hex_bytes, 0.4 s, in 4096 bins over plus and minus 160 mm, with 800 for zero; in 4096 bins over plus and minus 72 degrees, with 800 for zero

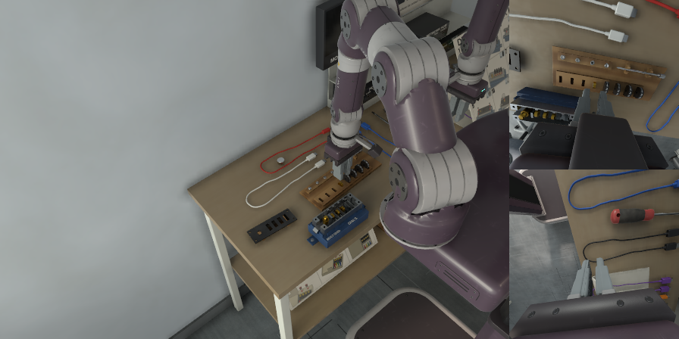R 485 817 921, 0 100 -1, -60 1 80, 12. L 148 868 780, -1 100 1, 78 0 63, 17. Base. Camera 940, -8 73 68, 99 11 0

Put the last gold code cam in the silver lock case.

800800800800800800DE680680594C800800800D09800800800
